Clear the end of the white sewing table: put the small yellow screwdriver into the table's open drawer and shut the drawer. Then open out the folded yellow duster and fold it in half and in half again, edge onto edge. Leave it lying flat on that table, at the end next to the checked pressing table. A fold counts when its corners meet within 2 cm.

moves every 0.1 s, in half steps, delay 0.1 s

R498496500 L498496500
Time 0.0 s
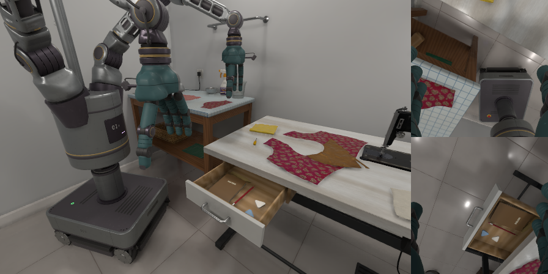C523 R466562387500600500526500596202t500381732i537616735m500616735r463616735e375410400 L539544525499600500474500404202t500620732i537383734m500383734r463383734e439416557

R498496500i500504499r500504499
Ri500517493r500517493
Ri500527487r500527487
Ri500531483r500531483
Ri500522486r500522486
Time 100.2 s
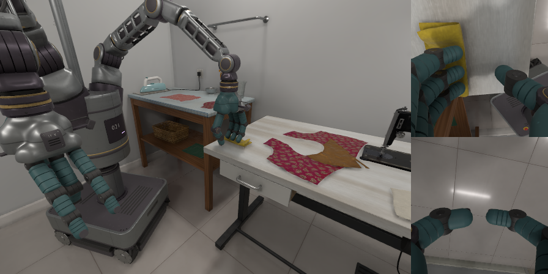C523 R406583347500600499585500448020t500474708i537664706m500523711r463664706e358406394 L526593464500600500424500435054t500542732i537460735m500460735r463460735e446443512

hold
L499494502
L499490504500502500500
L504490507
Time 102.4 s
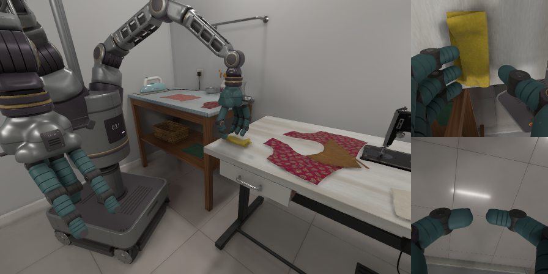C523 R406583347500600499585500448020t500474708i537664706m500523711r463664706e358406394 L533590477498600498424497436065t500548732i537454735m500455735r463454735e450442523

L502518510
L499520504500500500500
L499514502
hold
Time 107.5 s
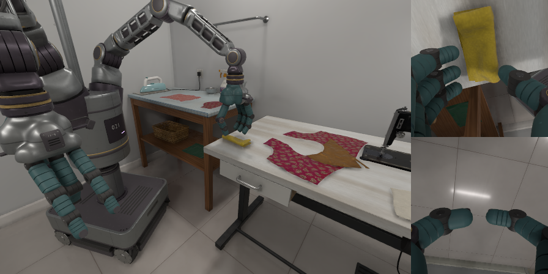C523 R406583347500600500585500448020t500474708i537664706m500523711r463664706e358406394 L535587478500600500407500463081t500555732i537447735m500446734r463447734e451442524

L500496494500556500500i500494500
L500494492500556500500
L500494492500556500500
L500494492500556500500
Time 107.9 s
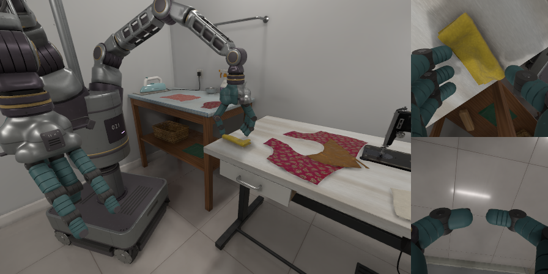C523 R406583347500600500585500448020t500474708i537664706m500523711r463664706e358406394 L536587476500600500400500504091t500561732i537442735m500442734r463441734e452443527

L500496492498556500500
L500496492498556500500
L500496494500556500500
L499494490500556500500
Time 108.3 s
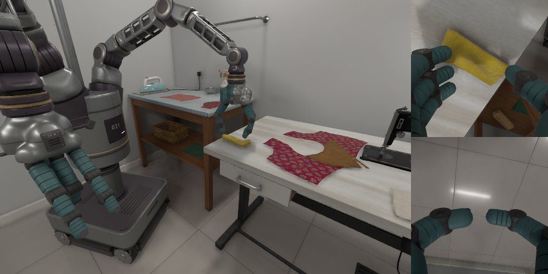C523 R406583347500600500585500448020t500474708i537664706m500523711r463664706e358406394 L536587474500600500408500539091t500561732i537441735m500442734r463441734e454445529

L501496489500552500500
L502506493500536500500
L500516494500518500500
L500522492500506498500
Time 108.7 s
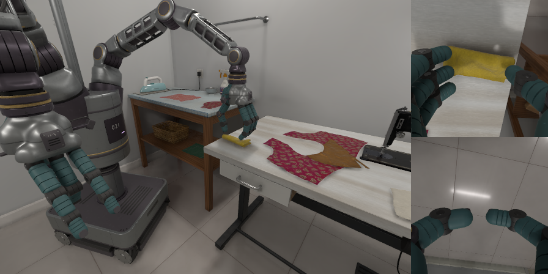C523 R406583347500600499585500448020t500474708i537664706m500523711r463664706e358406394 L537588472499600500426499567091t500561732i537441735m500442734r463441734e456449530

L500520492
L497512497
hold
hold
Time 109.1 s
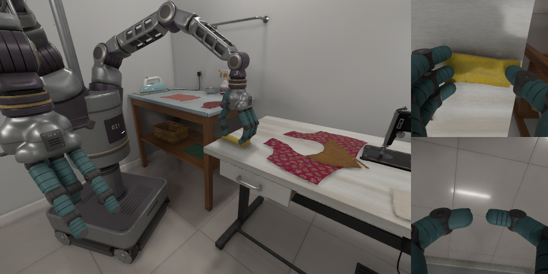C523 R406583347500600499585500448020t500474708i537664706m500523711r463664706e358406394 L537592470500600500426500568091t500561732i537441735m500442734r463441734e456451529

hold
hold
L500500500
L500504500
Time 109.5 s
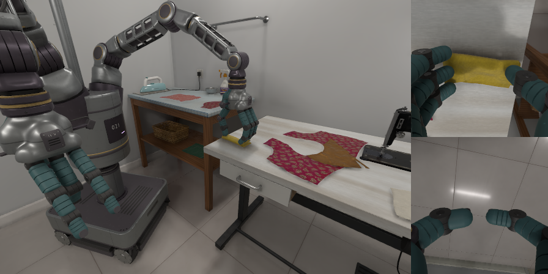C523 R406583347500600499585500448020t500474708i537664706m500523711r463664706e358406394 L537591470500600500426500568091t500561732i537441735m500442734r463441734e456451529

L499506502
L499508502
L499508502
L499508502
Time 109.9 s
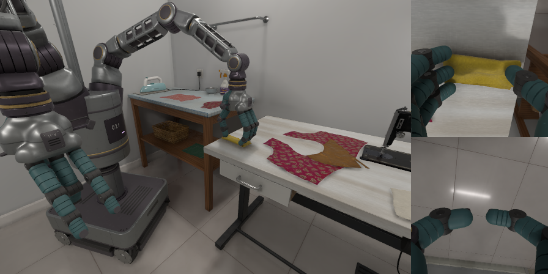C523 R406583347500600499585500448020t500474708i537664706m500523711r463664706e358406394 L537593470500600500426500568091t500561732i537441735m500442734r463441734e457452528

L499508502
L497508503
L497508503
L499496502
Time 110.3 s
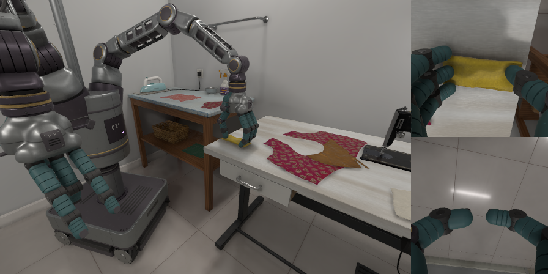C523 R406583347500600499585500448020t500474708i537664706m500523711r463664706e358406394 L537595470500600500426500568091t500561732i537441735m500442734r463441734e457453528

L499496502
hold
hold
hold
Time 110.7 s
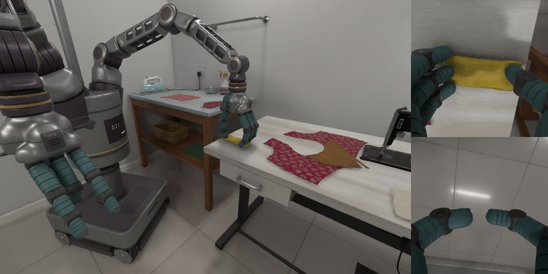C523 R406583347500600500585500448020t500474708i537664706m500523711r463664706e358406394 L537595470500600500426500568091t500561732i537441735m500442734r463441734e457453528

Lt500501500
hold
L504502507500498500500
L512504513500496500500
L520504520500494500500
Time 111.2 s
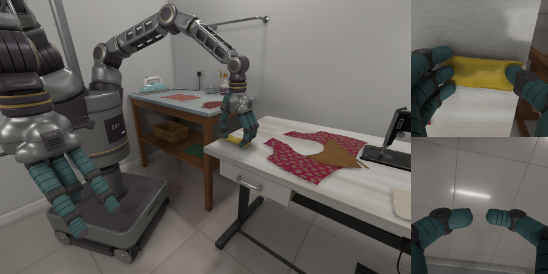C523 R406583347500600499585500448020t500474708i537664706m500523711r463664706e358406394 L538595471500600500425500567092t500562732i537441735m500442734r463441734e457454528

L522506521498492500500
L522506523498492500500r500500501
L522506523500492500500
L520508522500492500500
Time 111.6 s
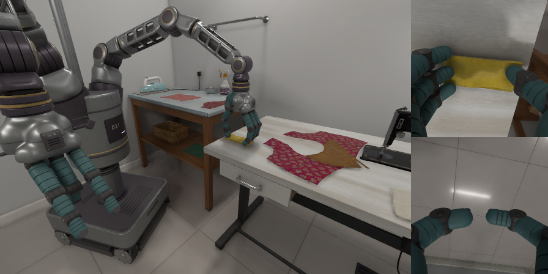C523 R406583347500600499585500448020t500474708i537664706m500523711r463664706e358406394 L543595474500600500422500563092t500562732i537441735m500442734r463442734e459457529

L517508518500492500500t500500501m500499500r500499501
L510508516
hold
L500508506
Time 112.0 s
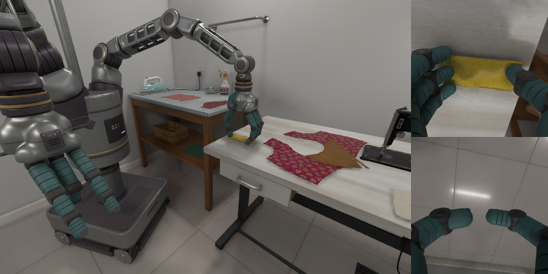C523 R406583347500600499585500448020t500474708i537664706m500523711r463664706e358406394 L545595476500600500420500560092t500562732i537441735m500441734r463442735e459458530

hold
L499496502r500499500
L499488502
L499480504
L499468504t500500499
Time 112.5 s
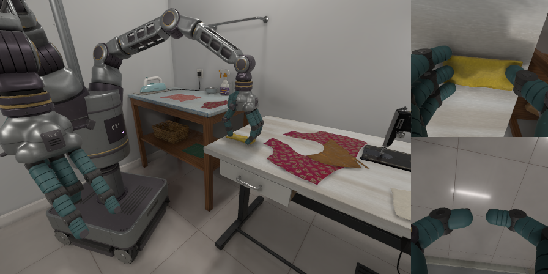C523 R406583347500600500585500448020t500474708i537664706m500523711r463664706e358406394 L545594477500600500420500560093t500562733i537441735m500441734r463441735e459457530

L497458505t500502499i500497500m500498500r500498500
L496450507t500508500i500492500m500492500r500492500
L495448514t500513500i500487500m500487500r500487500
L494436526t500516500i500484500m500484500r500484500
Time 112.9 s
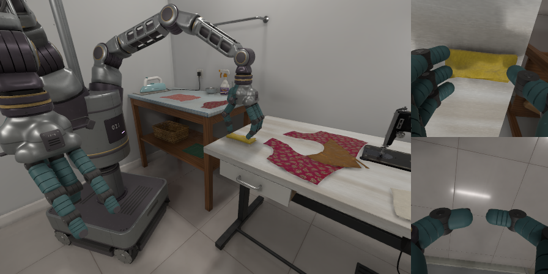C523 R406583347500600500585500448020t500474708i537664706m500523711r463664706e358406394 L545585478500600500420500560106t500568732i537434735m500434735r463434735e457451532

L493422537t500512500
L491416544
L488420542
L491438535
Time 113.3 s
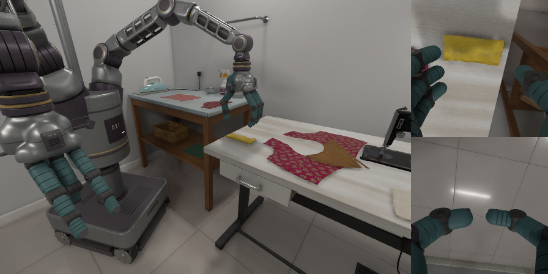C523 R406583347500600500585500448020t500474708i537664706m500523711r463664706e358406394 L543568486501600499420501560128t500580732i537423735m500423734r463423735e453439539

L494456524m500499500
L495476514
L500490506
hold
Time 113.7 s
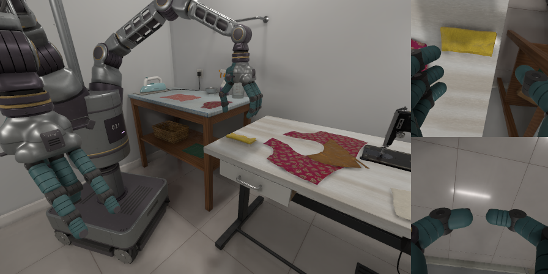C523 R406583347500600500585500448020t500474708i537664706m500523711r463664706e358406394 L543564488500600500420500560129t500580732i537423735m500423735r463423735e452435541

hold
L497504503500486500500t500498500i500502500m500502500r500502500
L494512501500472500500t500492500i500508500m500508500r500507500
L492518500500464500500t500488500i500512500m500512500r500511500
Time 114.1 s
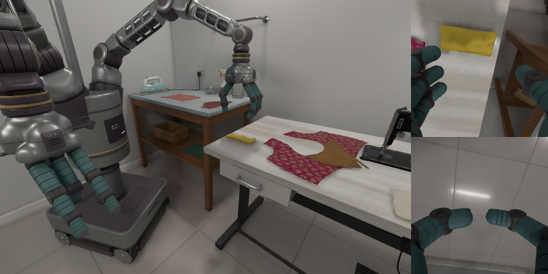C523 R406583347500600499585500448020t500474708i537664706m500523711r463664706e358406394 L542565488500600500414500552124t500578732i537425735m500425734r463425735e452436540

L492520500500464500500i500512500m500512500r500512500
L493518504500462500500t500493500i500512500m500512500r500512500
L492518502498462500500t500493500i500512500m500512500r500512500
L492518502498462500500t500489500i500512500m500512500r500512500
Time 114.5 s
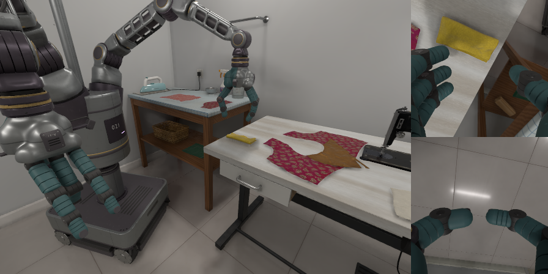C523 R406583347500600499585500448020t500474708i537664706m500523711r463664706e358406394 L541570488499600500404499526098t500567732i537441735m500441735r463440735e452436538

L492518500500462500500t500489500i500512500m500512500r500512500
L492520502500462500500t500488500i500511500m500511500r500512500
L492520500500462500500t500488500i500505500m500505500r500505500
L493520504500462500500t500499500i500501500m500501500r500501500
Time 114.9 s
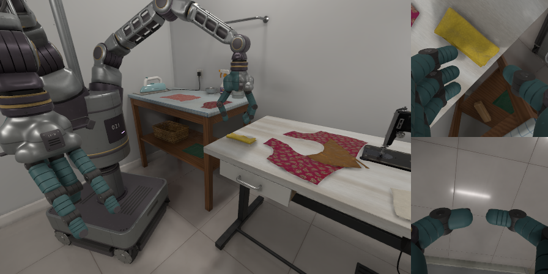C523 R406583347500600499585500448020t500474708i537664706m500523711r463664706e358406394 L540575488499600500400499498072t500553732i537453735m500453735r463453735e451437535

L492518500498464500500t500497499i500503499m500503499r500503499
L492518502498464499500t500497500i500502500m500502500r500503500
L492518502500462500500t500497499i500501500m500501500r500501500
L494518501500462500500t500493499i500503500m500502500r500503500
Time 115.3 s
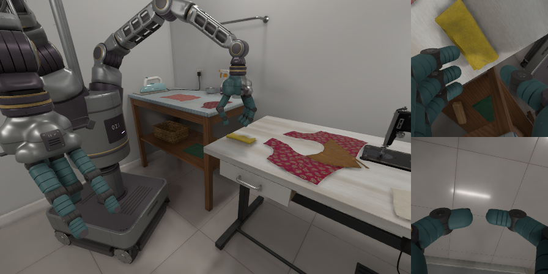C523 R406583347500600499585500448020t500474708i537664706m500523711r463664706e358406394 L538580488498600500405498467067t500550732i537455735m500455734r463455735e451438532

L494518500500462500500t500498500i500501500m500501500r500501500
L492520502500462500500t500498500i500501500m500501500r500502500
L490520502500462500500i500499500r500499500
L492520502500464500500
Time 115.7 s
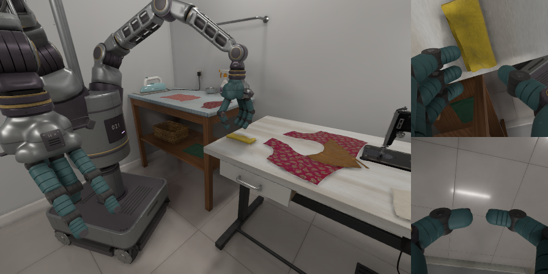C523 R406583347500600499585500448020t500474708i537664706m500523711r463664706e358406394 L537585488498600499418498443064t500548732i537456734m500456734r463456735e451439529

L494518501500466498500
L496518501500474498500
L496518501500486500500
L496520501500494500500
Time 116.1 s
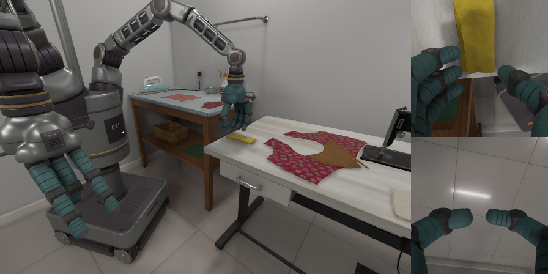C523 R406583347500600499585500448020t500474708i537664706m500523711r463664706e358406394 L537589487498600499428498430064t500547732i537456735m500456734r463456735e451441526

L497520503
L499520502
L499516504
L499510502
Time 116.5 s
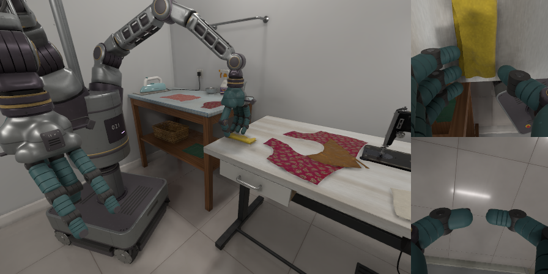C523 R406583347500600499585500448020t500474708i537664706m500523711r463664706e358406394 L536593487498600499429498430064t500547732i537456735m500456734r463456735e452443525

hold
hold
hold
hold
L499500502
